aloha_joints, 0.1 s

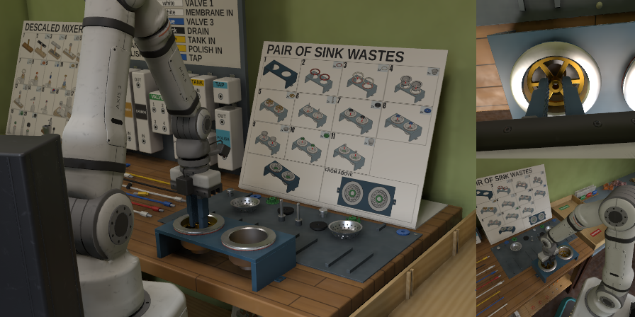R joints 9 14 135 0 30 14, 411 -56 74, 1 0 -100, -40 -92 0, 17. Torso joints 512. Camera -828 -525 618, 92 27 -29, 27 -96 -5
[0.157, 0.245, 2.365, 0.000, 0.526, 0.252, 0.16, 0.512]

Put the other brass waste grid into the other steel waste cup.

[0.160, 0.289, 2.377, 0.000, 0.470, 0.249, 0.11, 0.512]
